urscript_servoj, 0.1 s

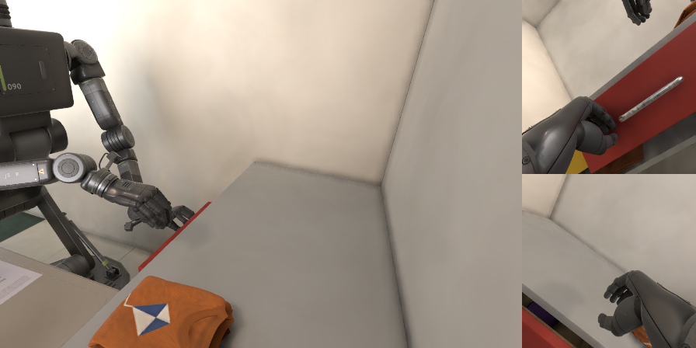R joints 41 23 -44 81 18 -39 33, 642 -101 892, 39 20 -90, 88 20 43, 28, tips 15 25 124, 21 68 125, 4 68 125, -12 69 121, -28 71 109. L joints 27 3 -60 28 -103 -59 152, 569 131 692, 85 7 -53, -53 -4 -85, 6, tips 15 -36 125, 21 -57 125, 4 -58 125, -13 -58 122, -27 -60 109. Torso joints 341. Base. Camera 1074 -576 1304, -32 86 -40, 92 38 9
servoj([0.7091, 0.3959, -0.7653, 1.4069, 0.3127, -0.6770, 0.5733]) # right
rq_move(180) # right
set_thumb([0.015, 0.025, 0.124]) # right
set_index([0.021, 0.068, 0.125]) # right
set_middle([0.004, 0.068, 0.125]) # right
set_ring([-0.012, 0.069, 0.121]) # right
set_little([-0.028, 0.071, 0.109]) # right
servoj([0.4716, 0.0506, -1.0556, 0.4880, -1.7908, -1.0363, 2.6460]) # left
rq_move(239) # left
set_thumb([0.015, -0.036, 0.125]) # left
set_index([0.021, -0.057, 0.125]) # left
set_middle([0.004, -0.058, 0.125]) # left
set_ring([-0.013, -0.058, 0.122]) # left
set_little([-0.027, -0.060, 0.109]) # left
set_torso([0.341])
set_base([0.000, 0.000, 0.0000])

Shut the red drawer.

servoj([0.7094, 0.3959, -0.7655, 1.4061, 0.3134, -0.6764, 0.5730]) # right
servoj([0.4774, 0.0491, -1.0548, 0.4812, -1.7894, -1.0308, 2.6479]) # left
rq_move(233) # left
set_thumb([0.015, -0.036, 0.124]) # left
set_index([0.021, -0.059, 0.126]) # left
set_middle([0.004, -0.059, 0.126]) # left
set_base([0.000, 0.000, 0.0002])
